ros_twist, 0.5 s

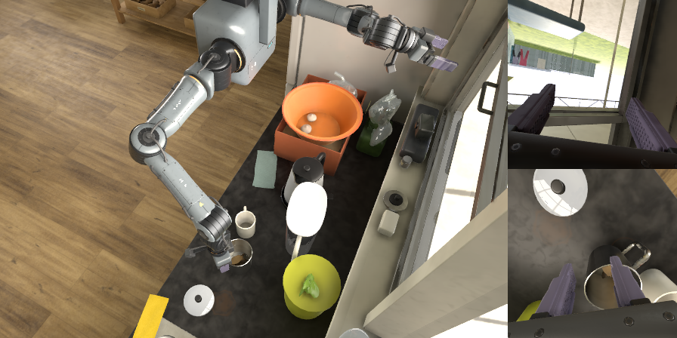R 276 -670 159, 0 0 -100, -79 62 0, 47. L 670 25 660, 86 40 -32, -43 90 0, 94. Camera 574 -997 1326, -26 50 -82, 89 46 0

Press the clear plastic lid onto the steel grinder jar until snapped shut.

right_twist: {linear: {x: -0.064, y: -0.197, z: -0.046}, angular: {x: 0.00, y: 0.00, z: 0.00}}
right_gripper: {position: 0.047}
left_twist: {linear: {x: 0.000, y: 0.000, z: 0.000}, angular: {x: 0.00, y: 0.00, z: 0.00}}
left_gripper: {position: 0.094}
